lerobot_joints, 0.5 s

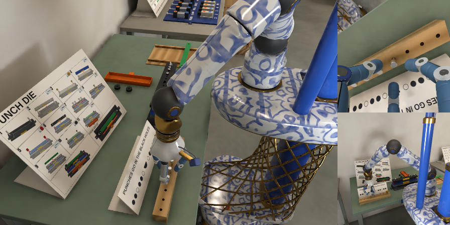R joints -80 46 -31 97 31 46 5, 324 417 911, 0 0 -100, 87 50 0, 39, tips 0 -27 146, 24 14 147, -24 14 147. Torso joints 593. Base. Camera 233 854 1530, 15 -73 -66, -98 -20 0
{"j1.pos": -80.0, "j2.pos": 46.1, "j3.pos": -31.1, "j4.pos": 96.8, "j5.pos": 31.1, "j6.pos": 45.9, "j7.pos": 4.8, "grip.pos": 27, "thumb_x.pos": 0.0, "thumb_y.pos": -27.1, "thumb_z.pos": 146.1, "index_x.pos": 23.8, "index_y.pos": 13.8, "index_z.pos": 146.5, "middle_x.pos": -23.9, "middle_y.pos": 13.6, "middle_z.pos": 146.7, "t1.pos": 593.2, "forward.pos": 0.0, "left.pos": 0.0, "turn_left.pos": 0.0}

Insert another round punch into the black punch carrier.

{"j1.pos": -78.9, "j2.pos": 48.1, "j3.pos": -29.6, "j4.pos": 96.9, "j5.pos": 32.1, "j6.pos": 43.5, "j7.pos": 4.0, "grip.pos": 17, "thumb_x.pos": 0.0, "thumb_y.pos": -19.9, "thumb_z.pos": 147.1, "index_x.pos": 17.0, "index_y.pos": 9.3, "index_z.pos": 146.5, "middle_x.pos": -17.0, "middle_y.pos": 9.9, "middle_z.pos": 146.7, "t1.pos": 593.2, "forward.pos": 0.0, "left.pos": 0.2, "turn_left.pos": 0.0}
